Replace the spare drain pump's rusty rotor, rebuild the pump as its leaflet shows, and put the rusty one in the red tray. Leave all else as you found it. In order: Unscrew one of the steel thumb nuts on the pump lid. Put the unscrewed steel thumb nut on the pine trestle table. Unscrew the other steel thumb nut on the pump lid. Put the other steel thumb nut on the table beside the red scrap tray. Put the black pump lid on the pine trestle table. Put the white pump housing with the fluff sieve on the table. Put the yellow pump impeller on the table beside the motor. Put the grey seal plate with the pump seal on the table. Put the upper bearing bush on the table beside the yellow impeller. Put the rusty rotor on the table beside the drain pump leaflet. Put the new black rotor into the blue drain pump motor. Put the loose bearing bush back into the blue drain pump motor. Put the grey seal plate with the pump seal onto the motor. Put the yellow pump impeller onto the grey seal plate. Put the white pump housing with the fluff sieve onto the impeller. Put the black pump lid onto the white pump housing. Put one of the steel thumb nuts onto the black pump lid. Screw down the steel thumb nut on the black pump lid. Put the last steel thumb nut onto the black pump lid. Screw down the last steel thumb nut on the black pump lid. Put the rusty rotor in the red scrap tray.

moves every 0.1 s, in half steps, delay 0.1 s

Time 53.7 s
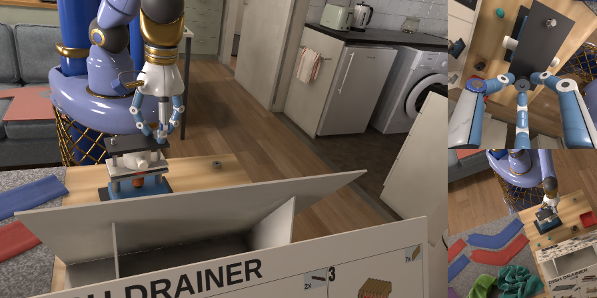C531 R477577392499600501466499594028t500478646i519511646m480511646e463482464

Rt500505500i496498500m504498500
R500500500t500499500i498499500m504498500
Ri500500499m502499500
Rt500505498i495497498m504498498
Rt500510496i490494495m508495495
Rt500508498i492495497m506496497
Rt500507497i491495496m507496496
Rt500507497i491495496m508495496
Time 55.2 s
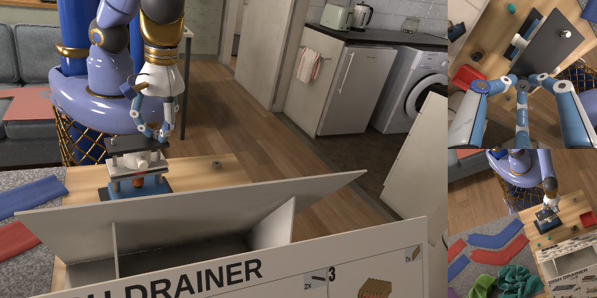C531 R477577391499600501440499580020t500482647i515510646m484509646e461481463

R500500500502406500500t500510496i488493494m512495494
R500500500500396500500t500511495i487492493m513494493
R498500500500390500500t500511495m514494493
R498500500502386500500i486491493
R498500500502386500500i486492493
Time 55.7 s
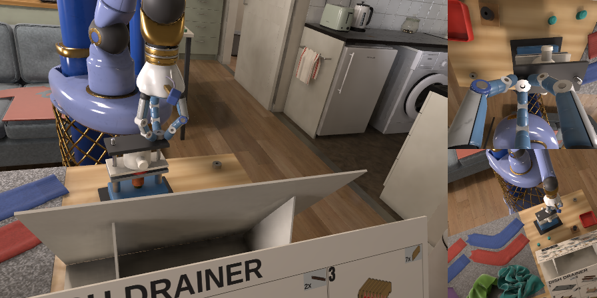C531 R477577392499600501401499489020t500483646i516509646m485509646e454479460

R498500500502386500500m513493493
R500500500500386500500
R500500500500386500500
R498500500502386500500
R500500500502386500500
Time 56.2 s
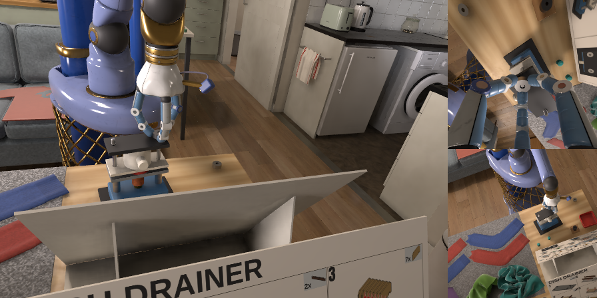C531 R477577392499600501451500413020t500483646i515510646m484509646e450478459

R500500500502386500500
R500500500502384500500
R500500498502386500500
R500500498500386500500m513494494
R500500498500386500500i487493493m514494493
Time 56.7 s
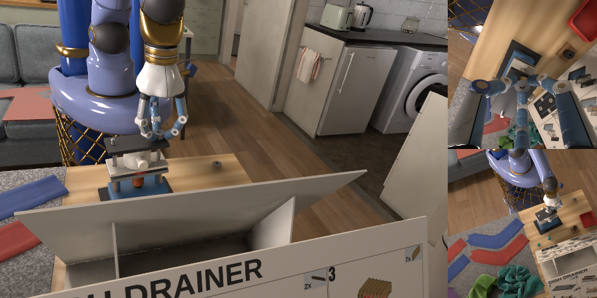C531 R477577392500600501552501415019t500482646i515509646m484509646e446478456

R500500500500386500500
R500500500502386500500
R500500498502386500500
R501500498502386500500m513495494
R502500500500386500500m514494493
